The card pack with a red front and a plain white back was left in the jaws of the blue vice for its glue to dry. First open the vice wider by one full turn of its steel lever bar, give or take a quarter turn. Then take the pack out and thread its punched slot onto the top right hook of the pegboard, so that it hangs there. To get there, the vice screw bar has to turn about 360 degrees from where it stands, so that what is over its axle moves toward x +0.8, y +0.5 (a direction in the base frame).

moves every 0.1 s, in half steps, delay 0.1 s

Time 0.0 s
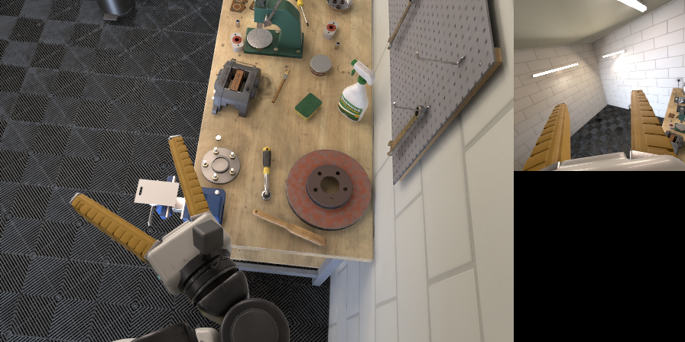C566 R462629308437507577578507563111e401638214

hold
R500504500
R500512500e500512500
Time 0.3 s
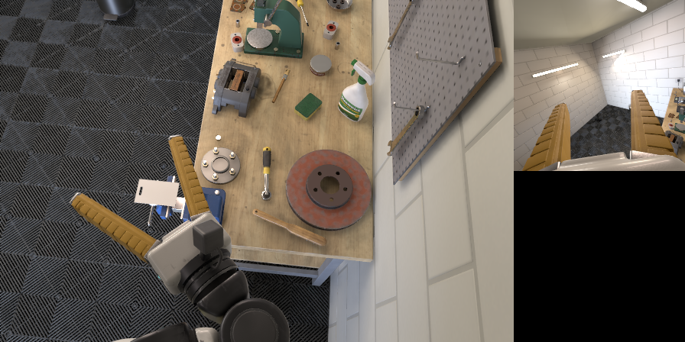C566 R462629308437507577578507563111e401638214

R500522500e500524500
R500534500e500536500
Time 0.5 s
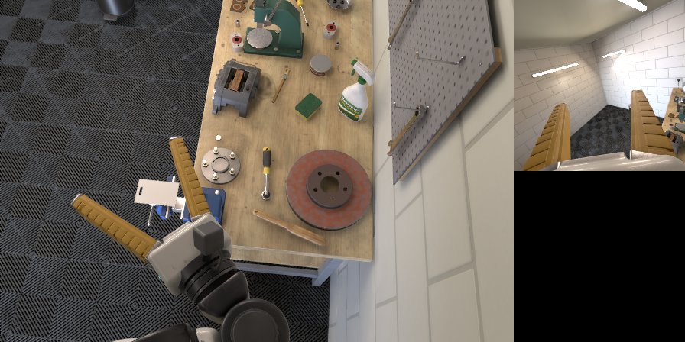C566 R462631308437507577578507563111e401638214

R500542500e500540500
R500554500e498544500
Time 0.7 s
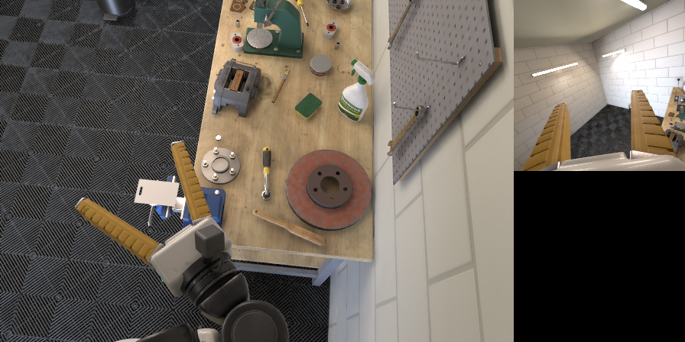C566 R462634308437507577578507563111e401642214

R500552500e498544500
R500546500e500544500
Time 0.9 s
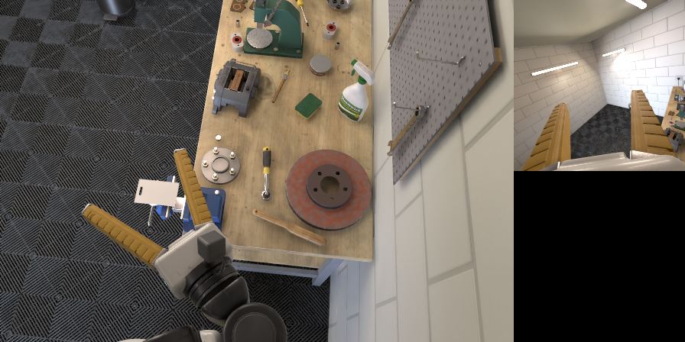C566 R462640308437507577578507563111e401646214

R500542500e500544500
R500542500e500544500
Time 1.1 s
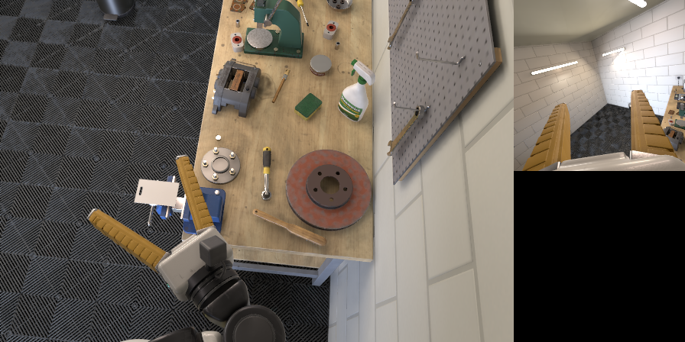C566 R462645308437507577578507563111e401651214

R500544500e500544500
R500546500e500544500
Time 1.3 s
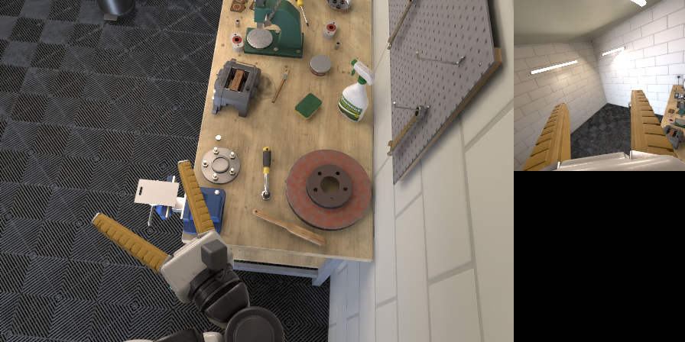C566 R462650308437507577578507563111e401658214

R500542500e500544500
R500542500e500544500
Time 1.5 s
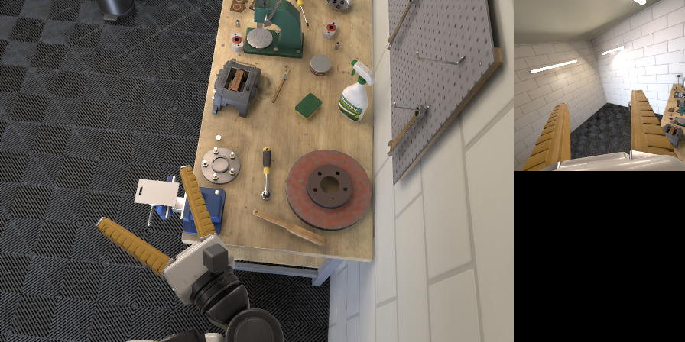C566 R462655308437507577578507563111e401662214

R500544500e500544500
R500544500e500544500
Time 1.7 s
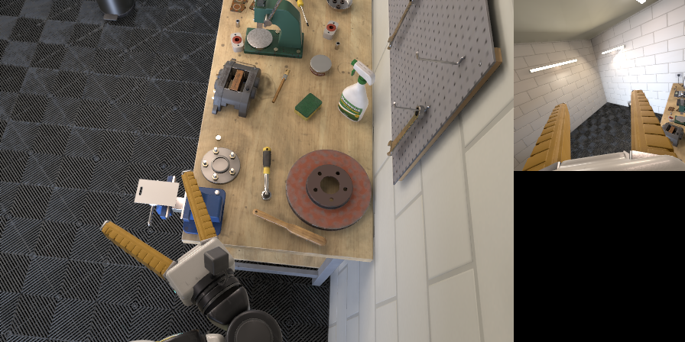C566 R462658308437507577578507563111e401664214

R500542500e500544500
R500544500e500544500
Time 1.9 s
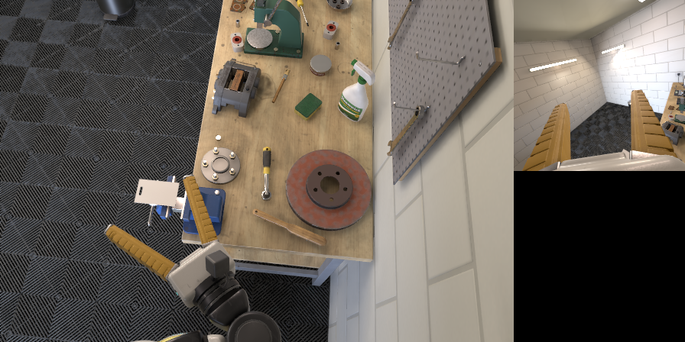C566 R462663308437507577578507563111e401669214

R500544500e500544500
R500546500e500544500
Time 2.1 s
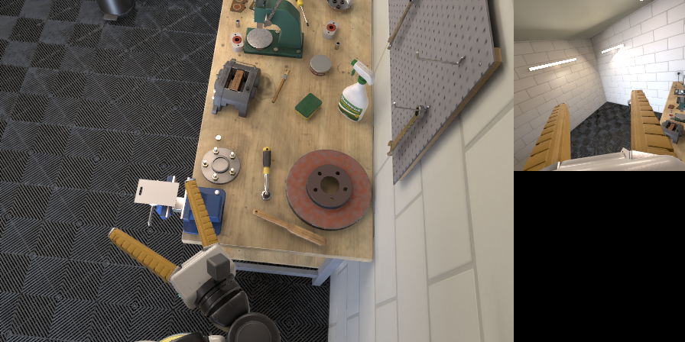C566 R462667308437507577578507563111e401674214

R500542500e500544500
R500540500e500544500
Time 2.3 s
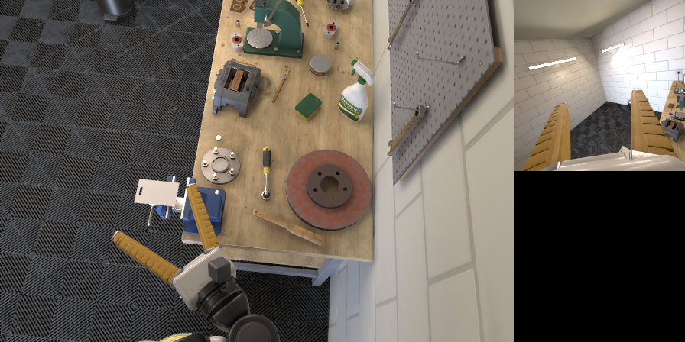C566 R462672308437507577578507563111e401678214

R500534500e500544500
R500526500e500536500
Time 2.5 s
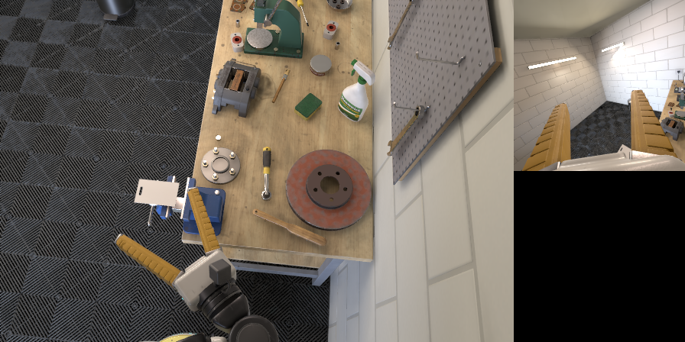C566 R462677308437507577578507563111e401685214

R500514500e500520500
hold
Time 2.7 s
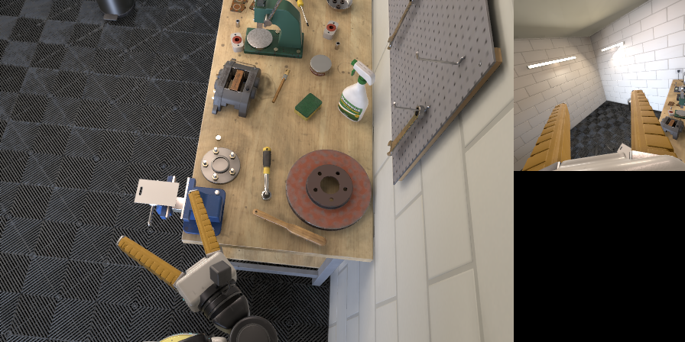C566 R462678308437507577578507563111e402687214

hold
R495516512498498494500
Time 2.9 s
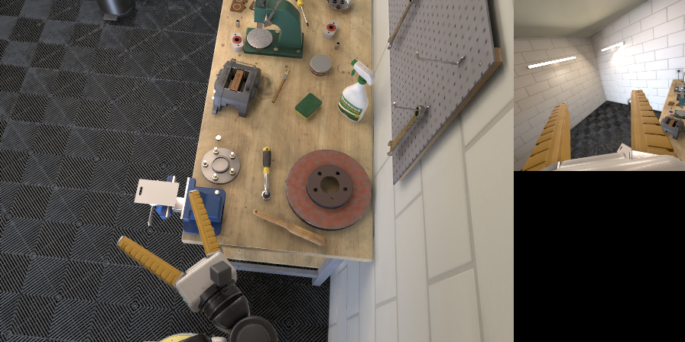C566 R462678308437507577578507563111e402688214

R490532527495494488500
R485552543492490478500
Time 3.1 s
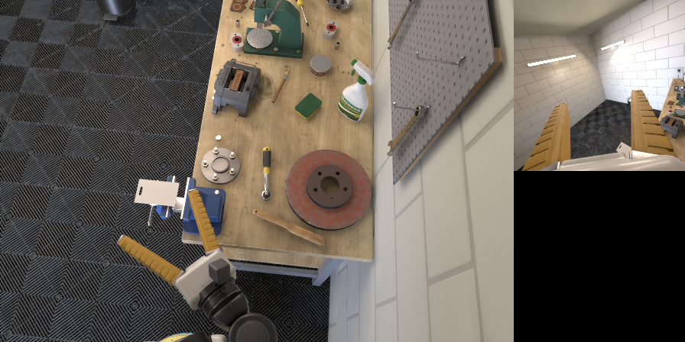C566 R462681309436509577577506563111e402687214

R482566555490488473500
R477576564490486469500
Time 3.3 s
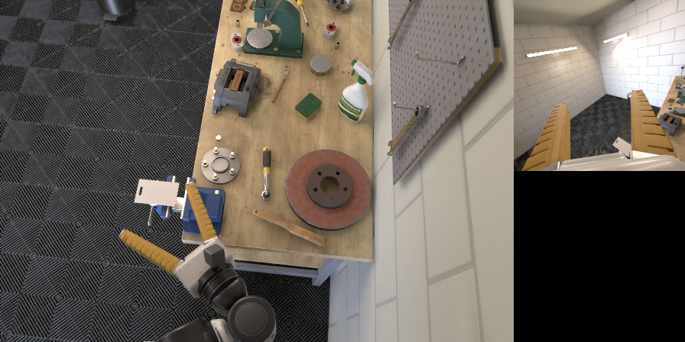C566 R459688316434519573574500567111e407686212

R475582568488484467500
R477584568487484465500
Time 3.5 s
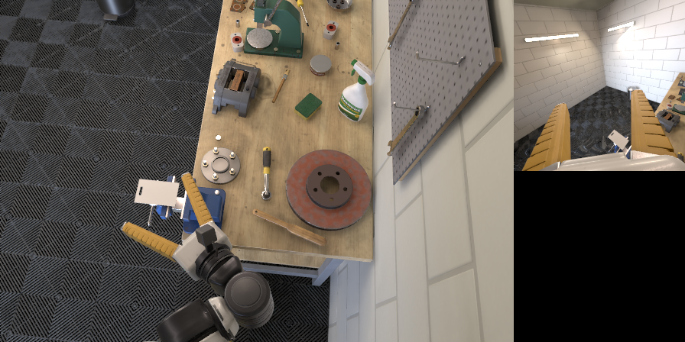C566 R457694321433526569571496571111e409685212

R479582566487484465500
R478580562487484465500
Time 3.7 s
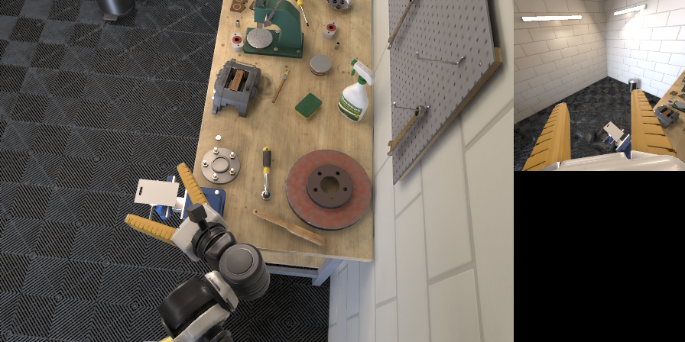C566 R455703328432537563565491575111e415684212

R478580562487484465500
R479580564489484465500
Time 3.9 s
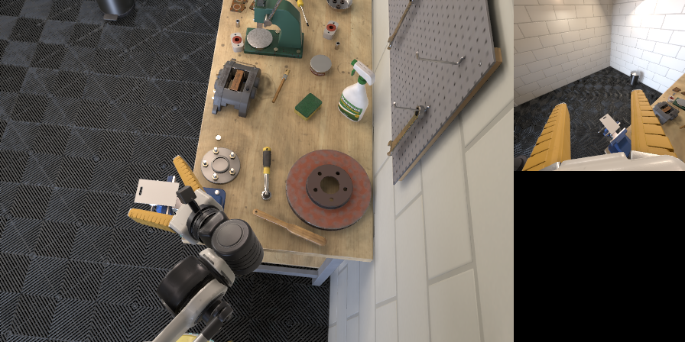C566 R452711335433548557559487580111e420683214

R479584566489484463500
R479584566489484463500
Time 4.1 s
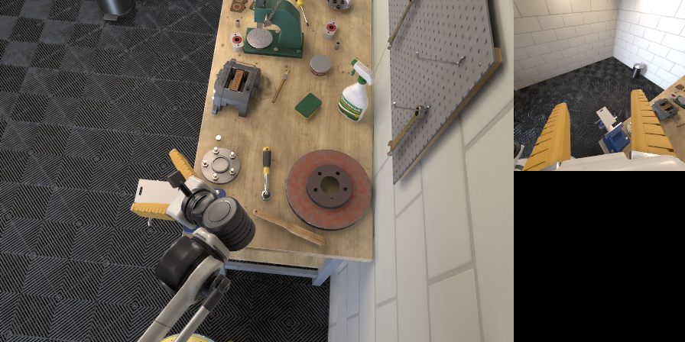C566 R450720341436558551552483584111e425682217

R479584566491482465500
R481580566491482465500
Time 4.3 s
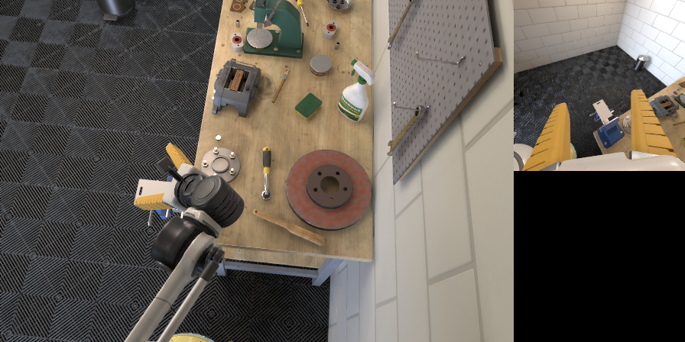C566 R447730350442569543542479588111e431681224

R479582568491482465500
R477582570493484464500
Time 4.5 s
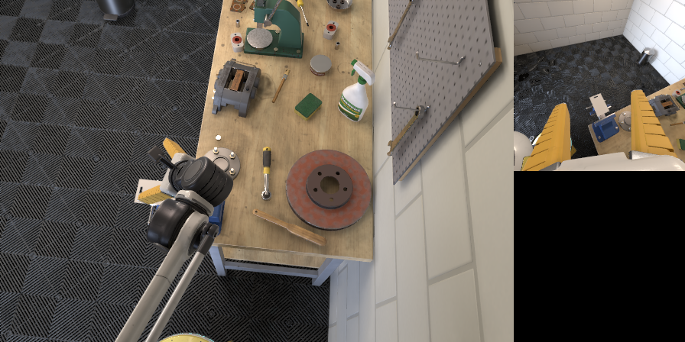C566 R446737355447576539535478591111e433681227

R477582570493484464500
R477578568493484464500
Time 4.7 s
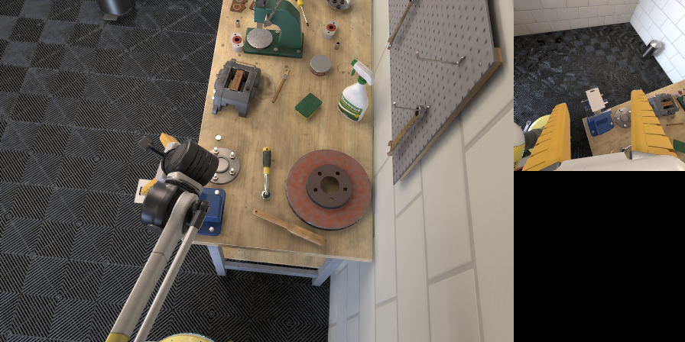C566 R443746362455582534527476593111e436681234

R477580570493484464500
R475578570495484464500
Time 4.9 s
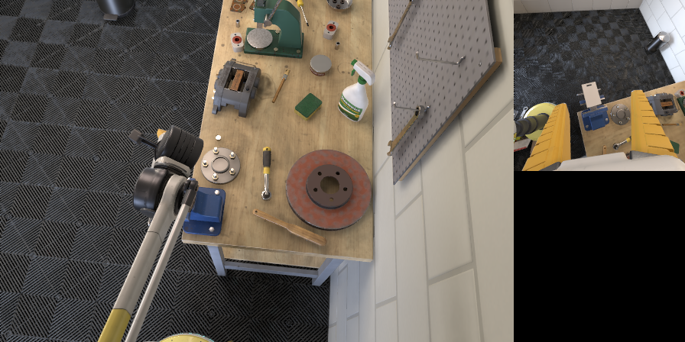C566 R440756371466590528515476596111e437683246

R475576568495484464500
R473576568495484462500
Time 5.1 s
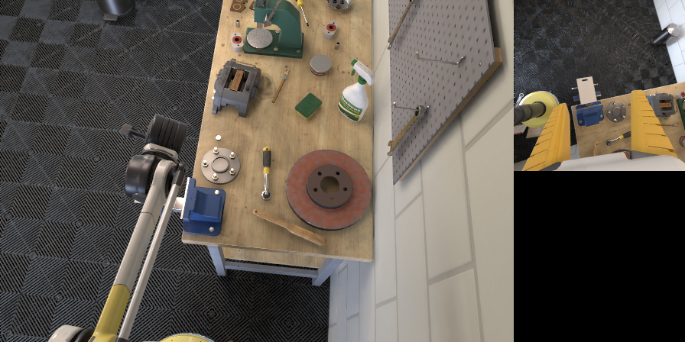C566 R437764378476594524506477597111e437685254

R473574570497484464500
R471572568497484464500
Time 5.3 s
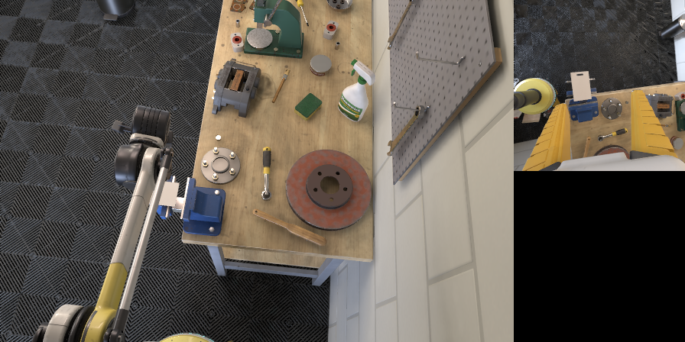C566 R434772386487597522498478598111e436688263

R471572566497486462500
R469572564499486462500
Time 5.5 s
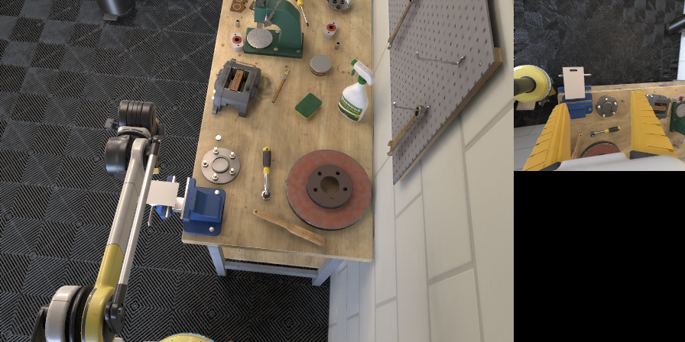C566 R432778391496598520491479597111e434690267

R468572562499486462500
R470572558499486462500
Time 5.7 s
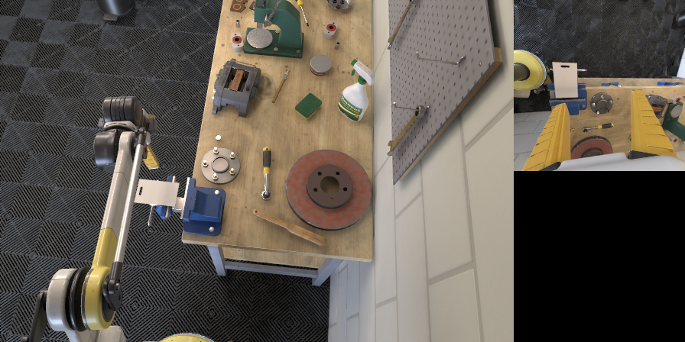C566 R429785398508598520484482597111e431694276

R470570556499488464500
R468572552501488464500
